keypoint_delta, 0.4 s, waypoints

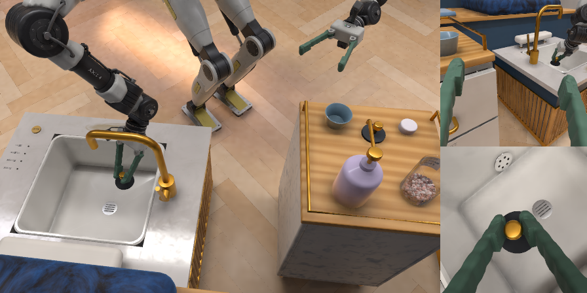R -328 1003 549, -34 77 -55, -80 7 59, 17. L 299 759 826, -68 7 -73, -72 14 68, 124. Camera 1191, -1 83 55, 100 1 0

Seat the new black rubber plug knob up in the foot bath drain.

R442594468463507532493503518 L500500500500500500500500500
